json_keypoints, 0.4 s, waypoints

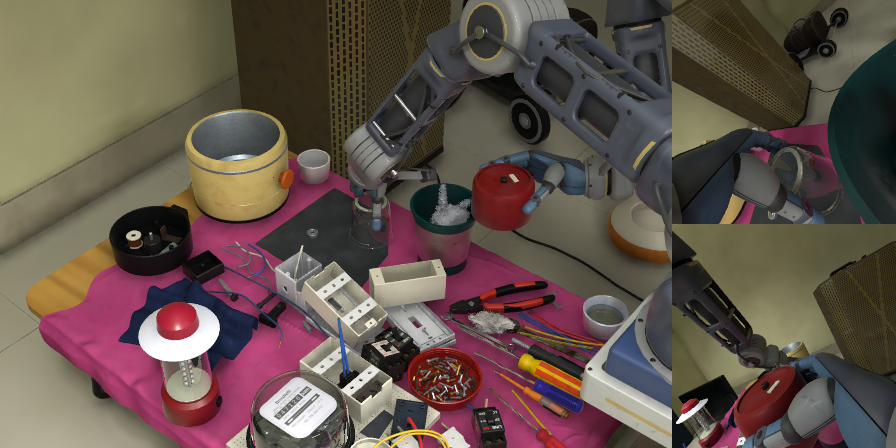R 574 -48 472, 32 93 -17, 95 -31 5, 81, tips 12 -10 103, 17 86 105, 3 85 106, -11 84 102. L 814 -34 325, 0 0 -100, -77 64 0, 80, tips 12 7 104, 20 -85 106, 5 -86 105, -8 -34 55. Camera 26 912 1300, 52 -57 -63, -75 -66 -2
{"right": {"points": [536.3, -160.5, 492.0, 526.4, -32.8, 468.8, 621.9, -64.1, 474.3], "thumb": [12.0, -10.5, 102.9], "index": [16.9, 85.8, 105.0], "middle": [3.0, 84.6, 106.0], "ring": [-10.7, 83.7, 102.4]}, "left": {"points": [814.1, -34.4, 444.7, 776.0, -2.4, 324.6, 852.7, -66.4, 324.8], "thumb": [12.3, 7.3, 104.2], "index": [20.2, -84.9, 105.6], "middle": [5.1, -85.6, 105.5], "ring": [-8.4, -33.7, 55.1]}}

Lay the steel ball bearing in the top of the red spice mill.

{"right": {"points": [536.2, -160.6, 492.5, 532.2, -34.8, 469.7, 616.0, -62.3, 474.5], "thumb": [10.9, 16.5, 104.9], "index": [16.3, 61.5, 107.8], "middle": [3.8, 72.2, 106.3], "ring": [-10.5, 75.5, 103.4]}, "left": {"points": [822.7, -26.7, 482.6, 785.4, 5.6, 362.6, 860.4, -59.1, 362.7], "thumb": [12.3, 6.5, 105.1], "index": [20.1, -84.8, 105.6], "middle": [5.1, -85.7, 105.4], "ring": [-8.4, -33.6, 55.2]}}
